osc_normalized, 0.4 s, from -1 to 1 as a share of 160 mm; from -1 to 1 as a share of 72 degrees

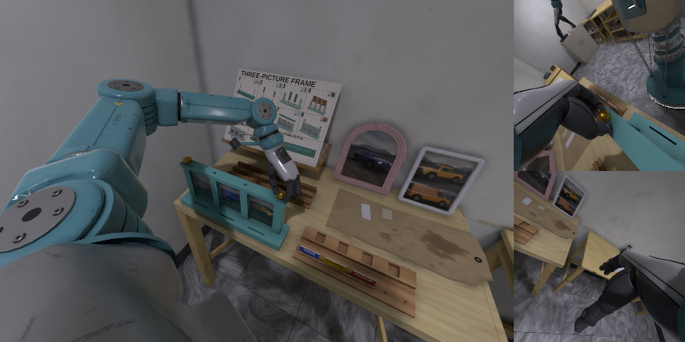R 396 -334 283, 0 0 -100, 100 0 0, 96, tips 15 -12 123, 21 106 124, 4 106 125. L 427 335 191, 0 0 -100, -6 100 0, 21, tips 17 -29 124, 21 -66 125, 4 -63 125. Base. Head 51 39. Camera 119 66 605, 49 60 -63, 77 -64 0

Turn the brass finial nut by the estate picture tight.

[0.000, 0.000, 0.000, 0.000, 0.000, 0.000, -1.00, 0.000, 0.000, 0.000, 0.000, 0.000, 0.000, 0.000, 0.000, 0.000, -0.001, 0.001, 0.000, -0.003, 0.001, -0.466, 0.88, 0.000, 0.000, 0.000, 0.000, 0.000, 0.000, 0.000, 0.000, 0.000, 0.000, 0.000, 0.000, 0.000, 0.000]
